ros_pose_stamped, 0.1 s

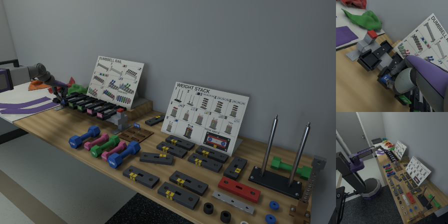R 715 164 127, 0 -9 -100, 100 0 1, 0, tips 15 40 122, 23 56 121, 6 54 123, -8 28 64, -17 31 57. Base. Camera -129 -1003 630, 81 41 -41, 46 -89 2
pose: {position: {x: 0.7151, y: 0.1635, z: 0.1274}, orientation: {x: 0.708, y: 0.705, z: -0.031, w: 0.035}}
gripper: {position: 0.0000}
thumb: {thumb_x: 0.0152, thumb_y: 0.0403, thumb_z: 0.1218}
index: {index_x: 0.0231, index_y: 0.0555, index_z: 0.1213}
middle: {middle_x: 0.0064, middle_y: 0.0542, middle_z: 0.1230}
ring: {ring_x: -0.0078, ring_y: 0.0283, ring_z: 0.0640}
little: {little_x: -0.0170, little_y: 0.0312, little_z: 0.0566}
base: {forward: 0.0000, left: 0.0000, turn_left: 0.000}

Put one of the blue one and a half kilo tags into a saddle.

pose: {position: {x: 0.7142, y: 0.1635, z: 0.1232}, orientation: {x: 0.709, y: 0.705, z: -0.011, w: 0.019}}
gripper: {position: 0.0001}
thumb: {thumb_x: 0.0153, thumb_y: 0.0506, thumb_z: 0.1177}
index: {index_x: 0.0225, index_y: 0.0515, index_z: 0.1196}
middle: {middle_x: 0.0056, middle_y: 0.0478, middle_z: 0.1200}
ring: {ring_x: -0.0080, ring_y: 0.0284, ring_z: 0.0622}
little: {little_x: -0.0164, little_y: 0.0312, little_z: 0.0575}
base: {forward: 0.0000, left: -0.0001, turn_left: 0.000}
